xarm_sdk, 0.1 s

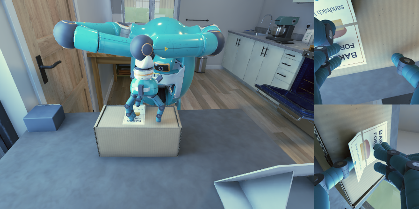R 420 -155 170, 68 -21 -70, 70 -10 71, 27, tips 0 -25 146, 12 19 146, -12 18 147. L 497 -122 160, 5 4 -100, 30 95 5, 78, tips 0 47 146, 12 -47 147, -12 -47 147. Base. Camera 987 -137 498, -86 10 -50, 9 100 4
right.set_servo_cartesian([420.5, -155.4, 170.2, 134.5, 4.8, 77.2])
right.set_gripper_position(179)
right.move_thumb(0.0, -25.1, 145.9)
right.move_index(11.5, 18.5, 146.5)
right.move_middle(-11.5, 18.4, 146.7)
left.set_servo_cartesian([497.5, -122.1, 159.9, 177.2, 2.1, 162.4])
left.set_gripper_position(523)
left.move_thumb(0.0, 47.4, 145.6)
left.move_index(11.5, -47.2, 147.0)
left.move_middle(-11.5, -47.4, 146.9)
base.move(0.0, 0.0, 0.0)

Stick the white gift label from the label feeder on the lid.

right.set_servo_cartesian([410.6, -154.4, 174.2, 135.6, 5.5, 76.5])
right.move_thumb(0.0, -24.0, 143.9)
right.move_index(11.5, 19.3, 146.4)
right.move_middle(-11.5, 18.7, 146.7)
left.set_servo_cartesian([499.1, -120.5, 150.5, 175.2, 2.4, 162.9])
left.set_gripper_position(535)
left.move_thumb(0.0, 47.1, 145.6)
left.move_index(11.5, -49.5, 148.1)
left.move_middle(-11.5, -48.6, 147.5)
base.move(-0.2, 0.1, 0.0)
